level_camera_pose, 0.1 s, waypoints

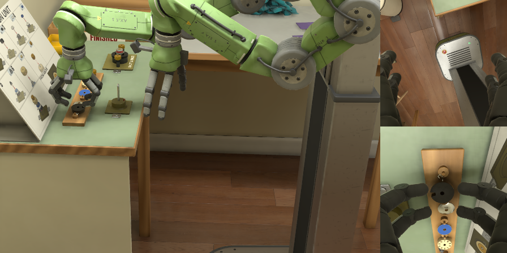R -296 753 1510, -4 99 11, -100 -4 2, 35, tips 18 -26 130, 18 25 131, -18 25 131, -18 -25 131. L -46 648 1334, -4 100 8, 32 -6 95, 126, tips 18 74 147, 18 -74 147, -18 -74 147, -18 74 147. Base. Camera 795, 1 48 88, 100 -2 0
R426688627496599511400496502035t500500500i500500500m500500500r500500500 L489662584496600508532494595126t500500500i500500500m500500500r500500500 B500500500

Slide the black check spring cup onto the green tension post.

R427694629497598519401499490034
